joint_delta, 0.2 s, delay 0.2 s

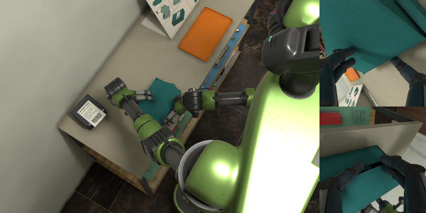R joints -32 -21 104 -23 -69 -51, 377 -46 889, 35 50 -79, -21 86 46, 33, tips 0 -26 145, 12 22 146, -12 26 146. L joints -22 27 48 6 -69 -121, 518 -62 890, -44 -50 -75, 65 39 -65, 67, tips 0 44 146, 12 -41 146, -12 -41 146. Torso joints 798. Base. Camera 83 360 2325, 23 -28 -93, -84 -54 -5

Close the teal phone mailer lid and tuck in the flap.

R518518504506489472498t500498501i500504501m500500501 L499499498502498501495t500495500i500500500m500500500 B500500500
